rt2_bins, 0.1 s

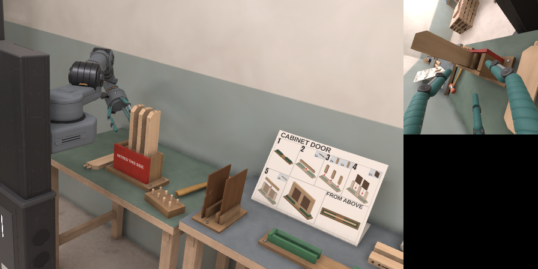R 480 125 905, -29 -83 -47, -84 46 -29, 97. Base. Camera -655 -1073 1503, 77 54 -34, 60 -79 12

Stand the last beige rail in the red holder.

0 132 133 123 138 120 120 62 128 128 128
